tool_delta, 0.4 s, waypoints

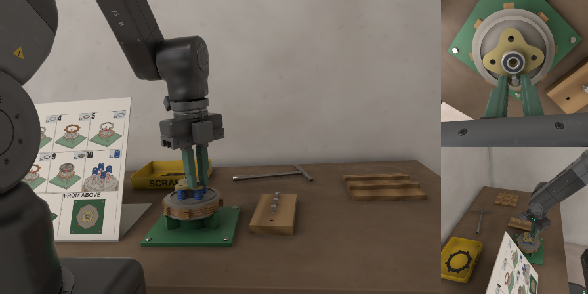R -60 201 654, 1 100 1, 81 -1 59, 15. Base. Camera 1128, -2 21 98, 100 8 0

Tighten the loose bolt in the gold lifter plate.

R496502500501500500499 B500500500
